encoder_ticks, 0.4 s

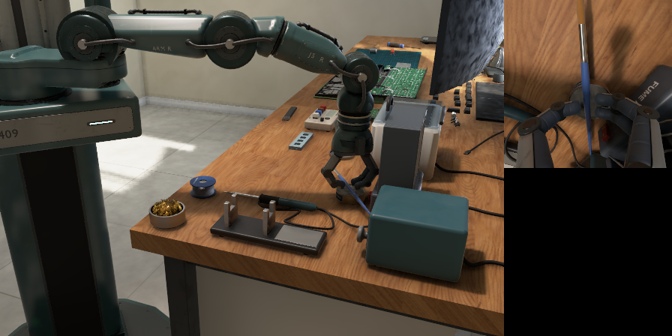R joints -58 -9 82 31 0 67 -11, 317 545 20, 0 0 -100, 21 98 0, 15, tips 0 -15 108, 10 14 109, -10 14 109. Torso joints 642. Camera 1046 40 446, -85 35 -40, 39 92 -1
1390,1945,2986,2397,2046,2807,1922,15,0,-15,108,10,14,109,-10,14,109,642

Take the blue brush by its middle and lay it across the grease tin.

1453,1858,2837,2569,2046,2783,1947,33,0,-27,109,10,26,109,-10,26,109,642
